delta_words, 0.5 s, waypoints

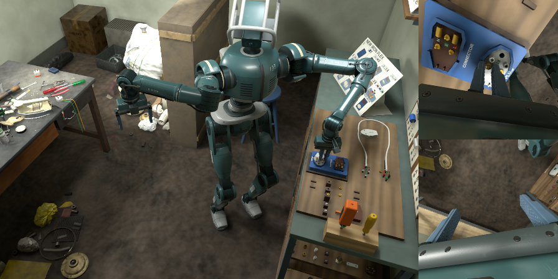R -301 907 1049, 0 100 0, 94 0 35, 110. L 531 1180 1107, 0 100 -1, -99 1 13, 13. Base. Camera 1253, 0 69 72, 100 0 0

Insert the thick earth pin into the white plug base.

R right 0 L left 7 up 41 near 60 tipaway 0 open 3 B500500500
